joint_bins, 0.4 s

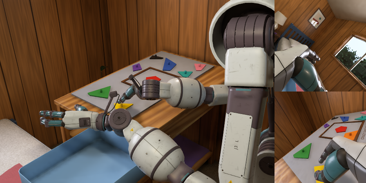R joints 24 13 -43 105 -36 -87 135, 663 -48 67, 74 22 -64, 25 -97 -4, 14, tips 21 34 153, 23 82 155, 9 55 93. L joints -2 25 2 122 -35 -39 133, 633 386 238, 95 -26 -18, -29 -94 -16, 119, tips 21 14 152, 30 -130 154, 6 -130 154. Torso joints 553. Base. Camera -173 1083 865, 48 -73 -48, -85 -53 -4

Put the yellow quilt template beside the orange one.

129 129 125 126 129 128 131 30 128 128 128 128 128 128 128 128 128 128 128 128 127 128 128 128 255 128 128 128 128 128 128 128 128 128 128 128 128 128
